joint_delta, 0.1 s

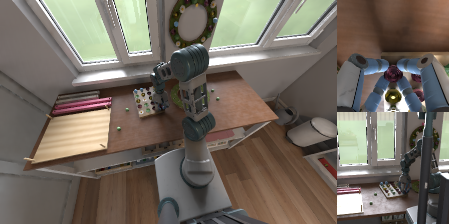R joints 12 -36 18 122 0 40 -28, 524 95 822, 0 0 -100, 62 79 0, 27, tips 0 -23 156, 23 0 157, 0 23 157, -22 0 157. Torso joints 529. Base. Camera 10 148 1490, 56 -12 -82, -21 -98 0

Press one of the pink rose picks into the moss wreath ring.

R500501473494500533499485t500516492i471500484m500471483r530500483 B500500500
